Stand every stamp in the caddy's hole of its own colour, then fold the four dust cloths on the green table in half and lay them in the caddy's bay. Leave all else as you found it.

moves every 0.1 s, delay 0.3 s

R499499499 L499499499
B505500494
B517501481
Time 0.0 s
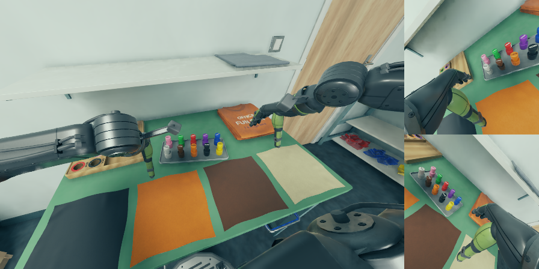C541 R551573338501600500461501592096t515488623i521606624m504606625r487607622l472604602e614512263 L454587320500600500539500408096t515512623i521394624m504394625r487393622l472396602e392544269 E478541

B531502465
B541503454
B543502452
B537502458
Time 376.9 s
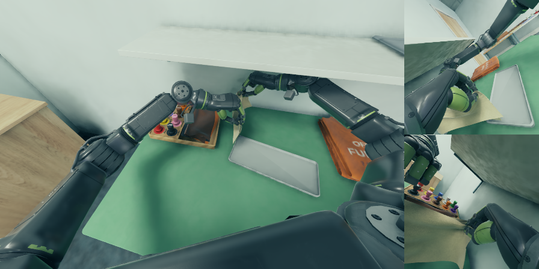C550 R542587385454585527427447543000t523542623i525555627m504535618r490543556l478542551e611566296 L529587341555584500416555501000t520458621i524444624m505458623r490457556l478458551e430579296 E488550

R482513504498500496500 L483507504500500505500
R480514503498500496500 L480509503501500506500
R478513504498501496500 L480510502501500506500
R478512504498501496500 L480511503500500506500
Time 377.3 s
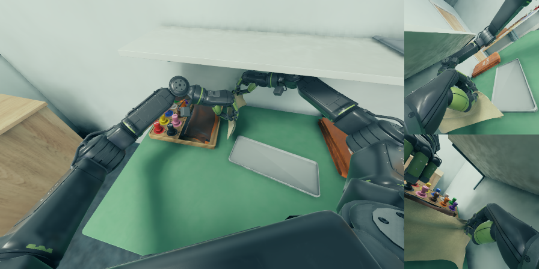C550 R536592390458588524424452544000t523542623i525555627m504535618r490543556l478542551e605567302 L523589346551586500414551500000t520458621i524444624m505458623r490457556l478458551e429577296 E488550

R479512503498500496500 L481511503500500507500
R480511503498500496500 L481510503500501507500
R480510503498500496500 L482510503500501506500
R480510503498500496500 L482510503500501506500
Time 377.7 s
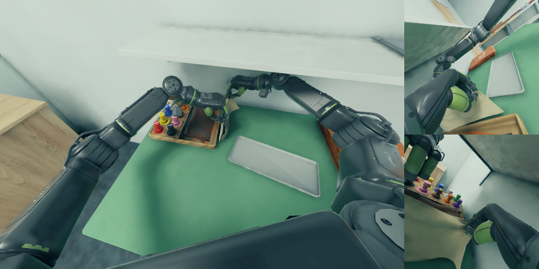C550 R528598392464591521422458546000t523542623i525555627m504535618r490543556l478542551e600568307 L515594348543590500410543501000t520458621i524444624m505458623r490457556l478458551e425576296 E488550

R480509503498500497500e484498512 L481510503500501506500
R480507503499500497500 L481509502500501506500
R479506503499500497500 L481510503501501505500
R479505503499500497500 L480509503501501505500
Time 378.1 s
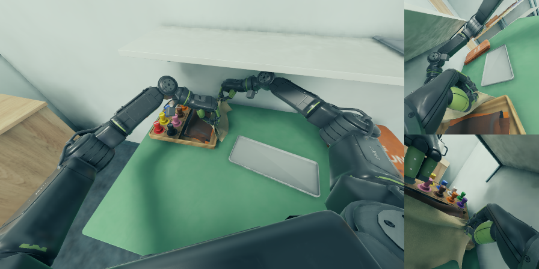C550 R519604394469593518419464547000t523542623i525555627m504535618r490543556l478542551e593568312 L507600350534594499406534502000t520458621i524444624m505458623r490457556l478458551e423575295 E488550

R479504503498501497500 L480509503500501505500
R479503503498500497500 L480508503500501505500
R479503503 L481508503500501505500e496493501
R481503503500500498500 L482506502501501505500
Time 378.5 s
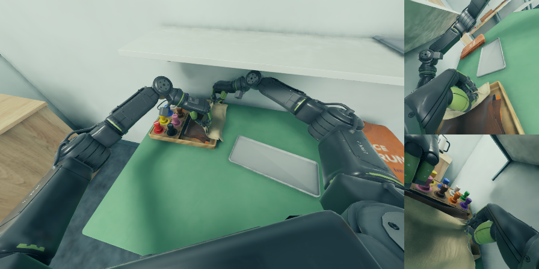C550 R511607395473595516418469548000t523542623i525555627m504535618r490543556l478542551e586567316 L498604351527596499404527504000t520458621i524444624m505459622r490457556l478458551e421574295 E488550

R483502503500500498500 L484504502501501504500
R486501502500499499500 L487504501500502503500
R488500501500499499500 L489503501500501503500
R491500500 L492501501500501503500
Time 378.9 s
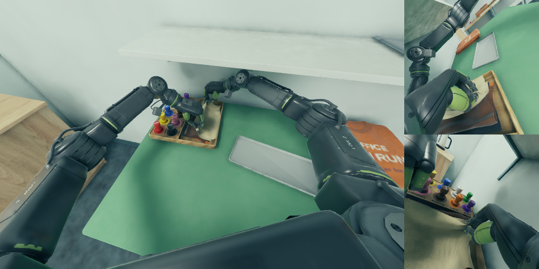C550 R504609397476596514417472548000t523542623i525555627m504535618r490543556l478542551e580567319 L491607353520598499402520505000t520458621i524444624m505459622r490457556l478458551e419573295 E488550

R493499500 L494500500
R497499500500500500500 L497500499
R499499499
L499499499
